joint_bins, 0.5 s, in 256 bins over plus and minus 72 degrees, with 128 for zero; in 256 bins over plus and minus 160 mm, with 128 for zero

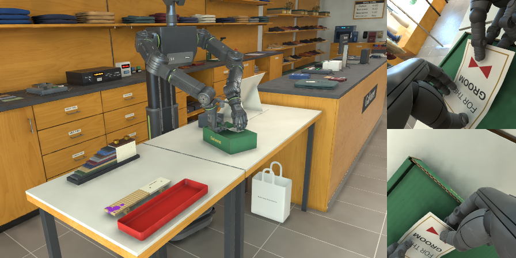R joints 71 23 -106 52 -68 52 -60, 599 -98 900, 11 84 -54, -13 -52 -84, 0, tips 13 31 104, 19 39 105, 5 40 104, -9 36 47, -18 35 43. L joints 66 9 -101 58 45 -38 51, 611 -22 890, 1 0 -100, -92 40 -1, 37, tips 12 -15 104, 18 -64 105, 3 -65 105, -11 -65 102, -23 -67 91. Torso joints 859. Base. Camera 1656 -1131 1372, -75 59 -31, 63 78 -3

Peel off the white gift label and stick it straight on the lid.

128 128 128 128 128 128 128 0 128 128 128 129 129 128 128 127 127 128 128 128 128 128 128 129 128 128 128 131 127 126 123 128 129 129 128 128 128 128 128 128 128 128 128 128 128 128 128 128 128 128
